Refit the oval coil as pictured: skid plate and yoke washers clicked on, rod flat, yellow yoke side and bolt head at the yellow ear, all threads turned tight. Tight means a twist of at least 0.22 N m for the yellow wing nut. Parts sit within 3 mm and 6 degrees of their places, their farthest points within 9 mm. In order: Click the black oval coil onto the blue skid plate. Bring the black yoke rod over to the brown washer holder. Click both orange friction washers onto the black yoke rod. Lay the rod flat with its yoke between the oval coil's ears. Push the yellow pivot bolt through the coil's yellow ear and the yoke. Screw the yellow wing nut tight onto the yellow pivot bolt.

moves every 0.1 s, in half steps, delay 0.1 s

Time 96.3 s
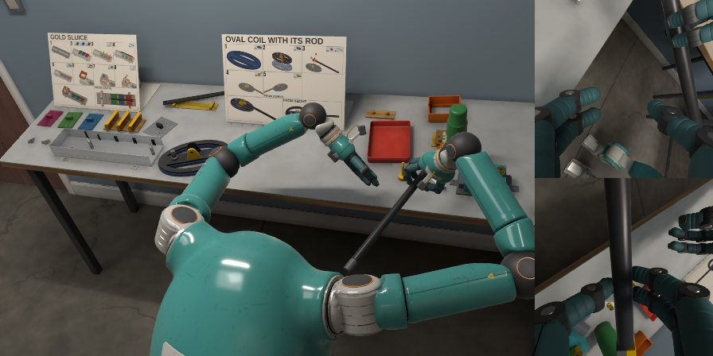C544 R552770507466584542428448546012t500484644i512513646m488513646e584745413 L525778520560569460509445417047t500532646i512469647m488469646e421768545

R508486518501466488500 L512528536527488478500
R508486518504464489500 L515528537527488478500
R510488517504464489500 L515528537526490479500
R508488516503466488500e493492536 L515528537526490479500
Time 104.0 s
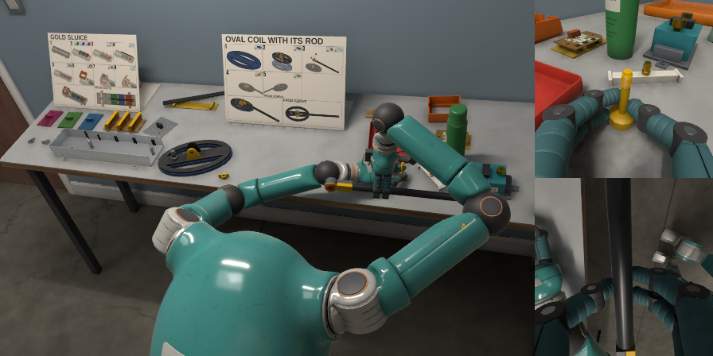C544 R528769502491600501484500401012t500484644i512513646m488513646e575735443 L550802547592534518519500402009t500511646i512491646m488479646e422794534

L500466500
L500470500
L501480502
L500490500
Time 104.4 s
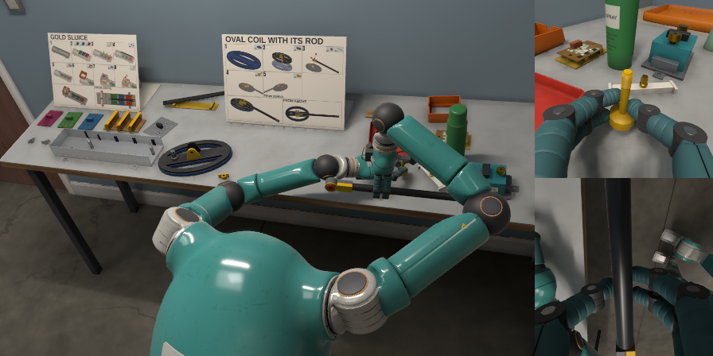C544 R528769502491600501484500401012t500484644i512513646m488513646e575735443 L550797547592534518519500402009t500511646i512491646m488479646e422792535

hold
hold
hold
L496494500497498504500
L488486499493494508500
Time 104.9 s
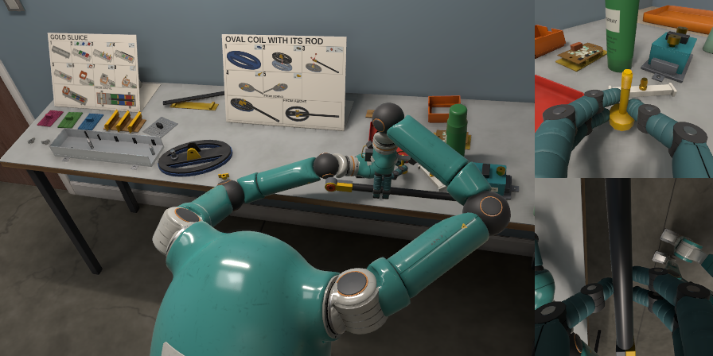C544 R528769502491600501484500401012t500484644i512513646m488513646e575735443 L550796547592534518520500402009t500511646i512491646m488479646e422791536

L478470499486490513500
L469462499482486517500
L463454497481484520500
L461456496479482521500
